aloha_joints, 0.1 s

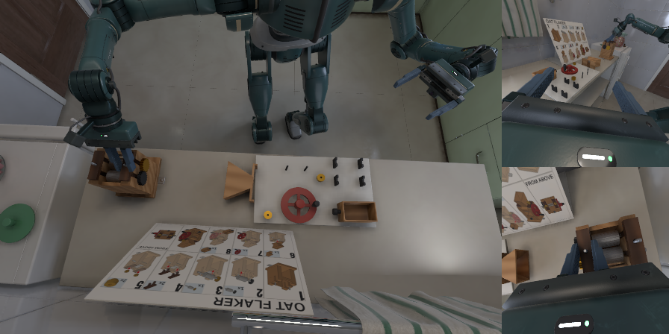R joints 124 96 -110 100 -101 71 16, 450 -561 168, 55 -12 -83, -20 -98 1, 23. L joints 1 33 22 122 -67 76 -53, 388 218 191, 35 -93 -7, -93 -34 -10, 110. Torso joints 305. Base. Camera 673 -250 739, -29 2 -96, 14 99 -2
[0.026, 0.581, 0.390, 2.128, -1.174, 1.325, -0.930, 1.00, 2.168, 1.668, -1.927, 1.740, -1.758, 1.243, 0.285, 0.21, 0.305, 0.000, 0.000, 0.000]

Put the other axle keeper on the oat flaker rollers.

[0.027, 0.581, 0.388, 2.127, -1.175, 1.325, -0.929, 1.00, 2.155, 1.670, -1.934, 1.739, -1.760, 1.226, 0.286, 0.11, 0.304, 0.000, 0.000, 0.000]
